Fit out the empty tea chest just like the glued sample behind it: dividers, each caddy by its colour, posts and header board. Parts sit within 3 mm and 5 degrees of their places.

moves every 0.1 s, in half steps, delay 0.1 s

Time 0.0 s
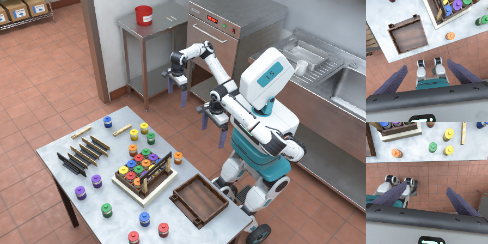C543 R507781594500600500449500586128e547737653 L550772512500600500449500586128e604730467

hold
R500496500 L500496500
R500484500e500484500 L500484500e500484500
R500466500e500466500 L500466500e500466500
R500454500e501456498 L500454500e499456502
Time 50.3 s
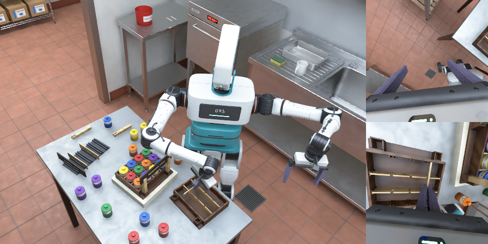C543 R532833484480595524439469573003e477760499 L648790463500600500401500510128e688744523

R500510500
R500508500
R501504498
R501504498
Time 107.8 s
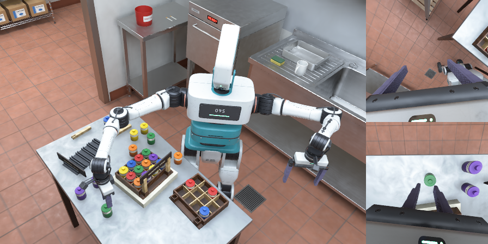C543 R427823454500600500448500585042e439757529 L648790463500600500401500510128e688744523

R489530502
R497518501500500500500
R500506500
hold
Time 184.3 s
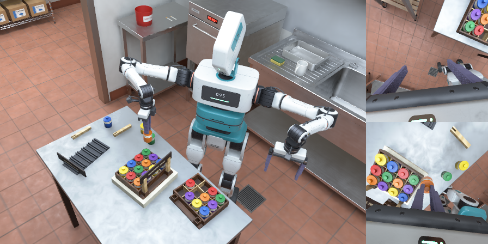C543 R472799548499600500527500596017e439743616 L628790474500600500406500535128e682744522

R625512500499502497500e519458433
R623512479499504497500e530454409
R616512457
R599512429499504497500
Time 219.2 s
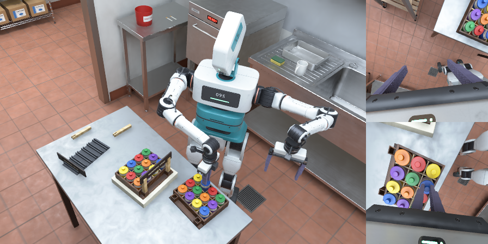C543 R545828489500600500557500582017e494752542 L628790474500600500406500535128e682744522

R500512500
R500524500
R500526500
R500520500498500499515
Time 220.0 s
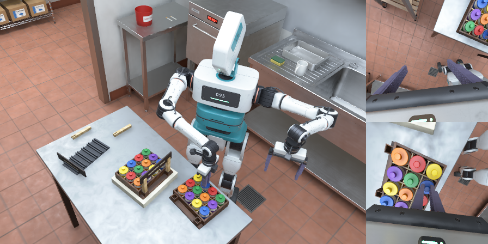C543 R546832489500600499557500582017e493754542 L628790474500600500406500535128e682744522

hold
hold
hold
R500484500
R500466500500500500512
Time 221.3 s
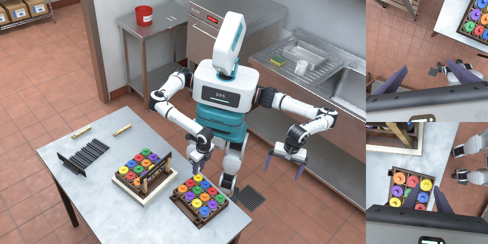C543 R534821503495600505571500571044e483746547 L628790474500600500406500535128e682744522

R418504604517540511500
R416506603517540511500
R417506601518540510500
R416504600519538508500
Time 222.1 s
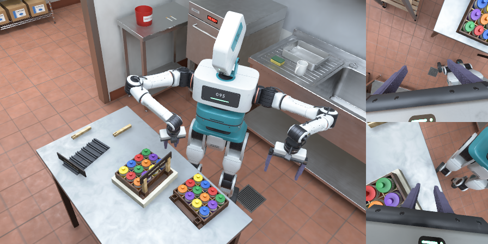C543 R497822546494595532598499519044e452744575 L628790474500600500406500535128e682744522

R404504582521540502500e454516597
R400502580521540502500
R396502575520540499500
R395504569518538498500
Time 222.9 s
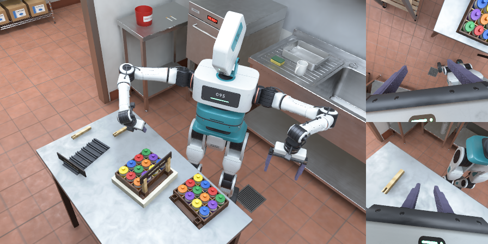C543 R454824577523582552592499461044e438753615 L628790474500600500406500535128e682744522

R393502555517538492500e502504516
R397504553516536491500e500500493
R407514545512530493500
R424530538511524495500
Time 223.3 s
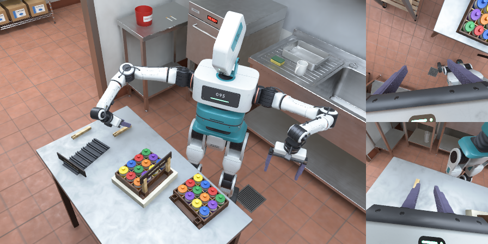C543 R432825589544574551577499436044e438755618 L628790474500600500406500535128e682744522

R449550526507516497500
R469564513503508499500
R485558504
R494540501501500503500
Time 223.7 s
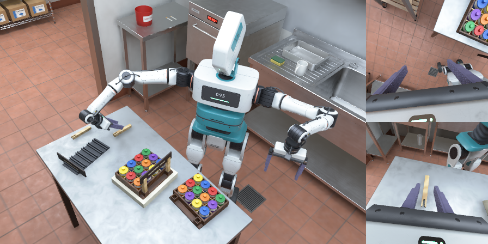C543 R422835594552570549569499428044e438760610 L628790474500600500406500535128e682744522

R497520501
hold
R498502499
hold
R500502500
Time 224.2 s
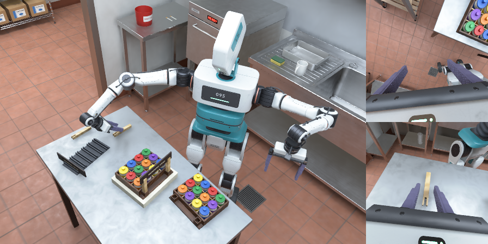C543 R422839594551571549569500428044e438762608 L628790474500600500406500535128e682744522

R499514497
R499526494
R498532496
R498530499500502500460
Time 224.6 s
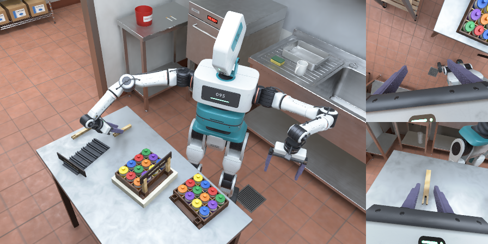C543 R422843593551571549569500428044e438763606 L628790474500600500406500535128e682744522

R500518500500500500460
R500506500500500500460
R500500500500500500460
hold
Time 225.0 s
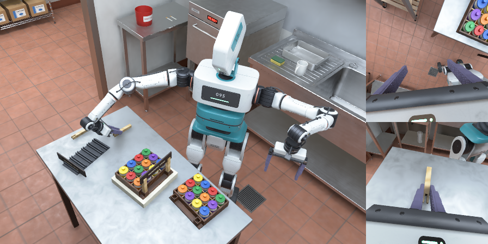C543 R422846593551571549569500428018e439766603 L628790474500600500406500535128e682744522

hold
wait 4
R498488499494500506500
R498476496489500512500
R502464494483500518500
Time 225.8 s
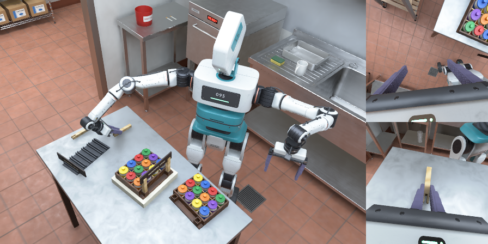C543 R421846593550572548569500428017e438764606 L628790474500600500406500535128e682744522

R511456491478496522500
R537460481478492519500
R565468472480486515500
R588476463484480513500
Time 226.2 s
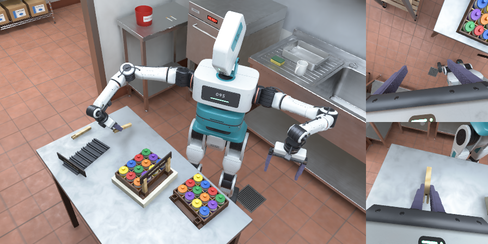C543 R425837590536585537571500430017e438758626 L628790474500600500406500535128e682744522

R603478458485476512500
R610478456483474510500
R612478455482476509500
R613480454482476509500
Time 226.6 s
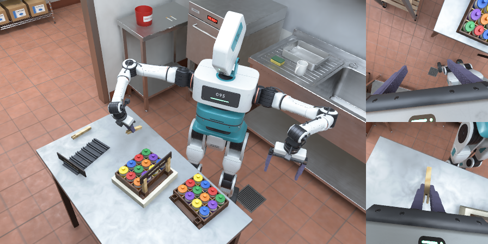C543 R445832581520593531582501443017e440758635 L628790474500600500406500535128e682744522

R615480452481474507500
R615478452481474507500e494476452
R614478449479474505500e493466435
R610476441478472504500e498462414
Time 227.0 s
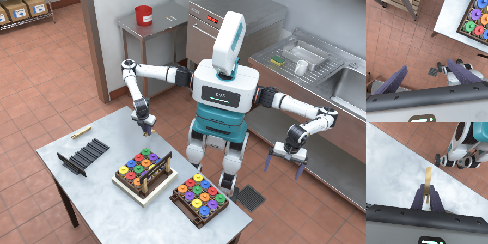C543 R469827571507598519591501459017e438756629 L628790474500600500406500535128e682744522

R607476435478472504500e503460399
R603476427476472503500e513454391
R596474418476470503500
R592472407476470500500
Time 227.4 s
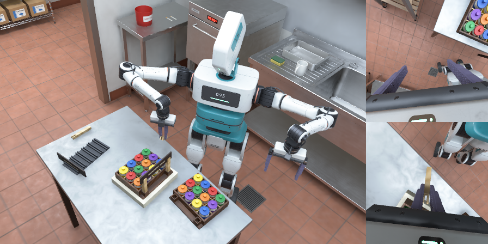C543 R492822557500600502598501479017e439746608 L628790474500600500406500535128e682744522

R586474401474470499500
R577474393474470499500e539474413
R571472388475468498500e540478426
R562472383473470497500e537488438
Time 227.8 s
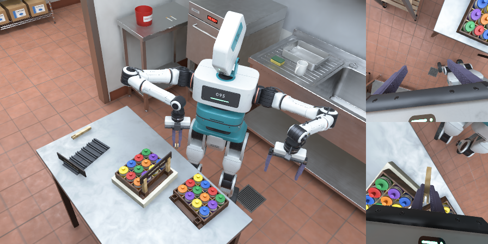C543 R510816536499599483600501500017e447739586 L628790474500600500406500535128e682744522

R551472378475470495500e529500450
R543474375475470495500e525508456
R536474372476472493500e525512459
R530474370476474493500e523516462
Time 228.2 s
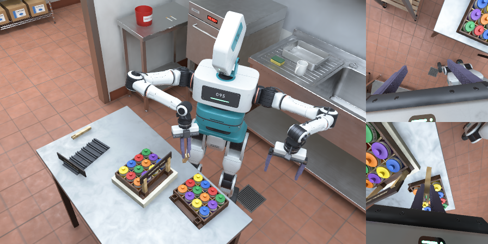C543 R521809510508594466597500522017e454738574 L628790474500600500406500535128e682744522

R525476370477474492500e522520464
R524476371478474490500
R522474370478474490500
R522476370478474490500
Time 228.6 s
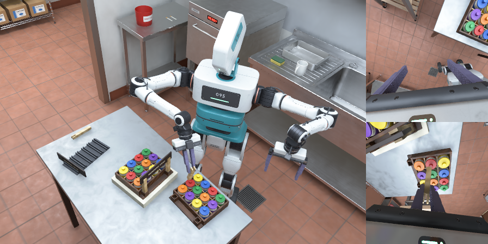C543 R527803483521586454591499541017e459741566 L628790474500600500406500535128e682744522

R523476373479474488500
R522484382479476488500
R520500395482478488500
R516530419487484491500
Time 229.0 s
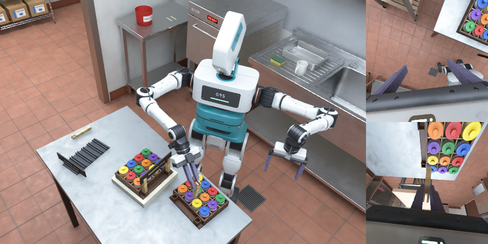C543 R531797456537577448582499557017e468750556 L628790474500600500406500535128e682744522

R512558443490490493500
R507578468493494496500
R502582487
R502566497
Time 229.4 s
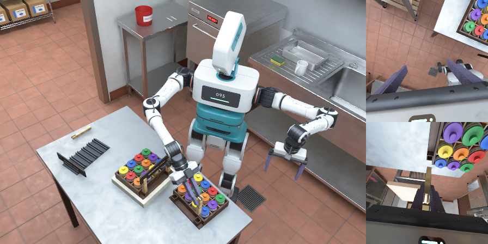C543 R534807443546571446576500565017e476761550 L628790474500600500406500535128e682744522

R503544499
R502522501
R500508500
hold
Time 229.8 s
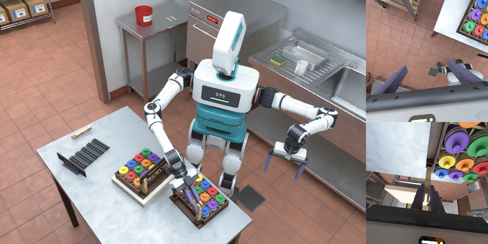C543 R534817443546571446576500565017e477767550 L628790474500600500406500535128e682744522

hold
R500502500501500503500
R498504499
R498506499
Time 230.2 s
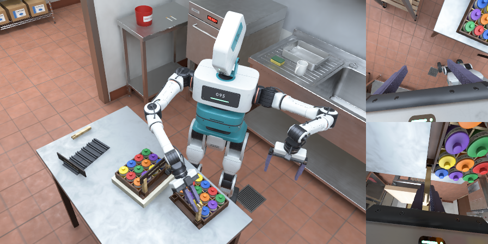C543 R534818443546571446576500565017e477766550 L628790474500600500406500535128e682744522

R499512502
R500512500
R500512500
R500510500
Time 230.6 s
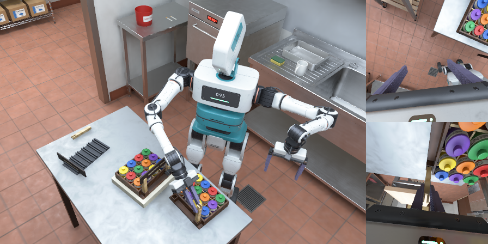C543 R534820443545571446576501565017e477767550 L628790474500600500406500535128e682744522

R500512500
hold
hold
hold
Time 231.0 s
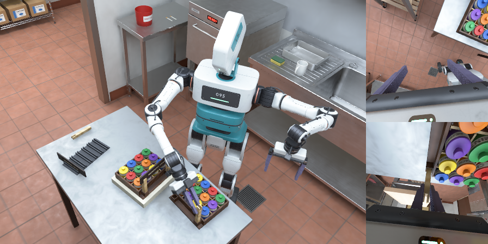C543 R534822443545571446576500565017e478768549 L628790474500600500406500535128e682744522

R500512500
R500524500
R498526499
R500518500500500500517
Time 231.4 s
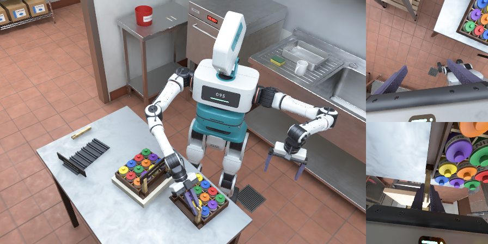C543 R534825443545571446576500565017e478770550 L628790474500600500406500535128e682744522

R500510500
hold
hold
hold
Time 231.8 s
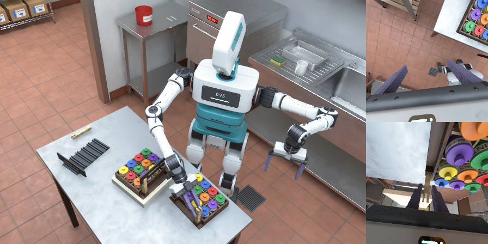C543 R534827443545571447576500565034e478771550 L628790474500600500406500535128e682744522

hold
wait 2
R500484500
R500466500
R499446502
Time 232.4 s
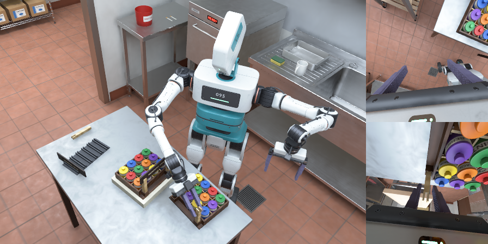C543 R534824443545571446576500565034e478770549 L628790474500600500406500535128e682744522

R499430502
R496414502
R492408509502500501500
R478424526505500503500
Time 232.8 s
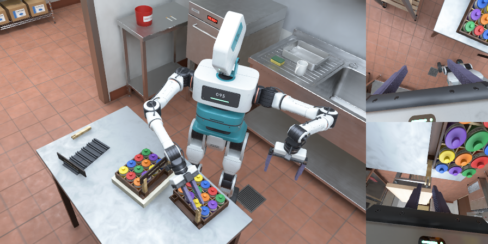C543 R533808443545571446576501565034e476763550 L628790474500600500406500535128e682744522

R463450545510500507500
R441474566512500511500e449462536
R428486582514500512500e438462552
R421492592517500514500e439468558
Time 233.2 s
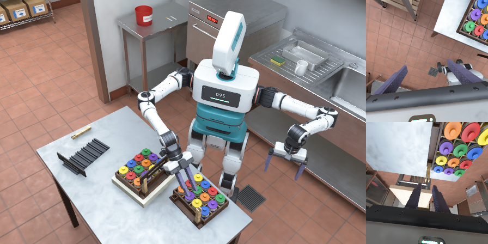C543 R523799455540578451577501564034e468754555 L628790474500600500406500535128e682744522

R419494595520498513500
R417492594520498513500
R416494595519500515500
R418494597519500515500
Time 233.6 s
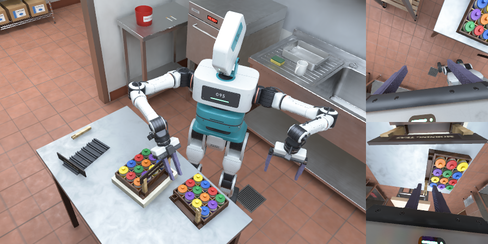C543 R506797475532587462576500564034e456748568 L628790474500600500406500535128e682744522

R418494597519500515500
R417494594520498513500
R417492594520498513500
R416490595519500515500e475486563
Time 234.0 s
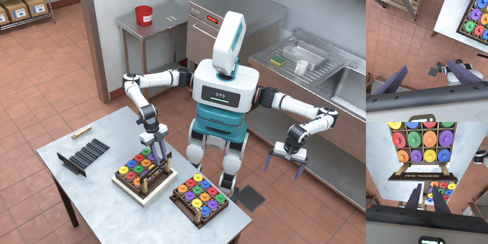C543 R488795496522594473576500564034e447745581 L628790474500600500406500535128e682744522

R418492597519500515500e479486560
R418492597519500515500
R416492595519500515500
R418490592520500513500
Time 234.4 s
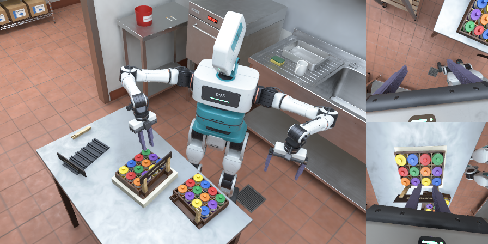C543 R470793517512598485577501564034e442743595 L628790474500600500406500535128e682744522

R423490588518500512500
R434492576515500513500
R446494562512500511500
R461496544510500507500
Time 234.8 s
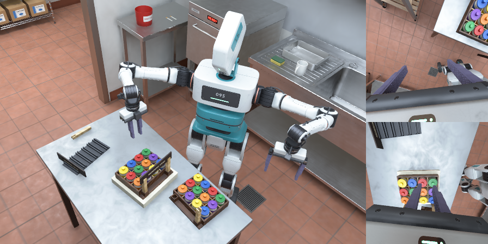C543 R455791534503600496577501564034e439744607 L628790474500600500406500535128e682744522

R474498528507498504500
R487498513
R495500504502500501500
R500500500
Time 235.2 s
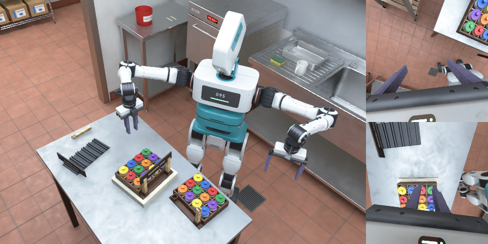C543 R450790540500600499576500565034e439745611 L628790474500600500406500535128e682744522

hold
R500500500
B501500497
B501500492
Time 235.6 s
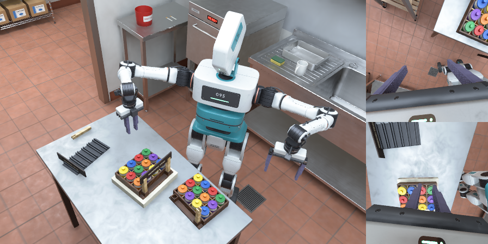C543 R450790540500600500577500564034e439745611 L628790474500600500406500535128e682744522

B502500487
B502500482
B503500476
R499500502 L498500499 B503500471
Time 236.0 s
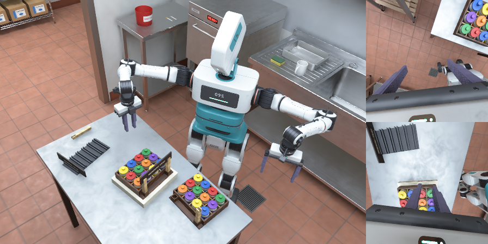C543 R447790545500600500579500561034e439745615 L622790471500600500408500539128e679744517

B504500466
B505500461
B505500456
B505499452
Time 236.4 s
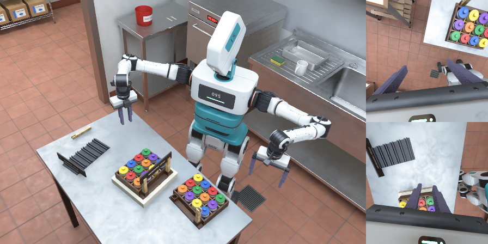C543 R440790558500600499586500552034e440745628 L606790465500600500413500549128e668744506

L499500502 B506499447
B507500443
B507500439
R500500500 B508500435
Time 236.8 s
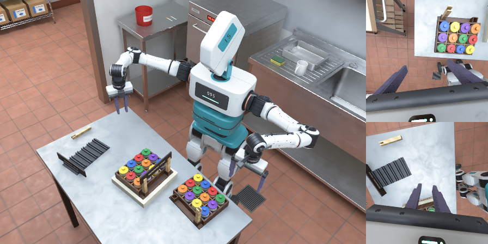C543 R432790578500600499593500537034e443745647 L580790460500600500422500562128e650744490

R501500503 B508499432
L497498501 B508499429
B508499426
B509500423
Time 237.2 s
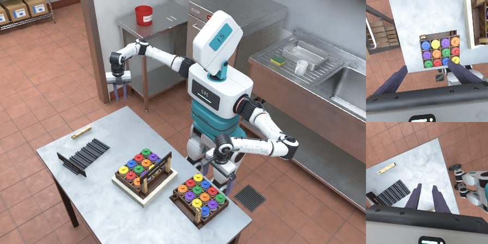C543 R428790606500600500599500517034e453745670 L548790459500600500437500577128e623744474

B509500420
B509499419
B510499417
B510499416
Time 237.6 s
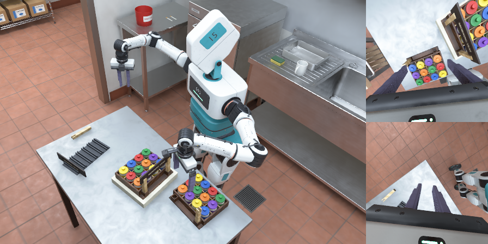C543 R430790638500600500600500492034e469745694 L511790467500600500457500590128e587744464

B510499415
B510499415
R501500503 L500500500 B510500414
R501500503501502498500 B510500414
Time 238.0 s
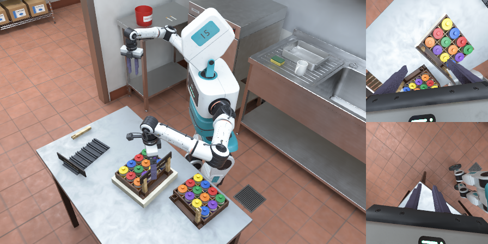C543 R440790671499600500594500467034e493745715 L474790485500600500482500598128e548744462

R500500500 B510499414
B509499416
B509499417
B509499418
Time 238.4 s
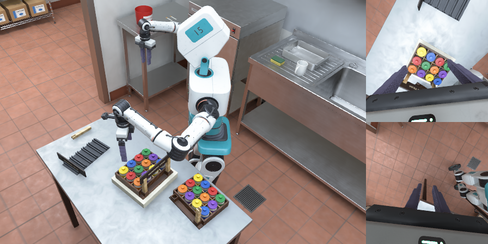C543 R459790700500600500582500443034e521745729 L444790511500600500508500600128e509744470

B510499419
B509500422
B509500425
B508499427
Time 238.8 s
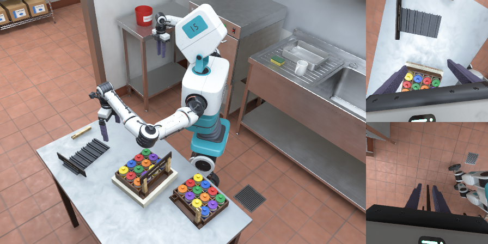C543 R483790722500600500566500425034e550745735 L423790542500600500532500595128e476744487

B508499430
B508500433
B508500437
B507500441
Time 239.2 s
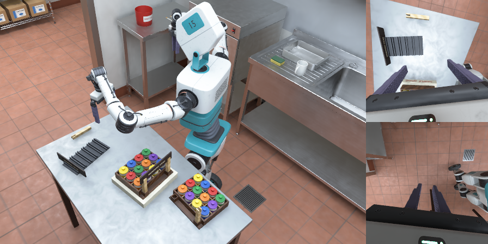C543 R508790736500600500549500413034e576745734 L411790572500600500551500586128e451744508

L501500498 B506499445
R500500500 B505499449
B505500454
R498500499 B505500459
